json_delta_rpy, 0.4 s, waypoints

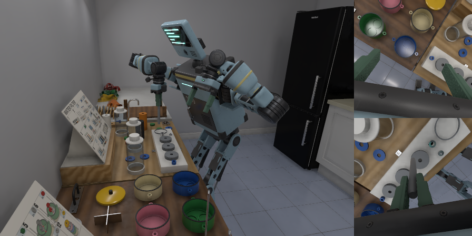R 363 -23 283, 1 -1 -100, -82 -57 0, 14. L 395 392 382, 44 -1 -90, 0 -100 0, 110. Base. Camera 959 1128 654, -50 -80 -33, -85 53 1

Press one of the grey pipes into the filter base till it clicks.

{"right": {"position": {"x": -2.3, "y": 94.4, "z": -20.4}, "rotation": {"roll": -0.1, "pitch": 0.0, "yaw": 0.6}, "grip": 0.06}, "left": {"position": {"x": 0.3, "y": 0.5, "z": 0.0}, "rotation": {"roll": 0.6, "pitch": 0.2, "yaw": 0.0}}, "base": {"forward": -0.3, "left": 0.3, "turn_left": 0.0}}
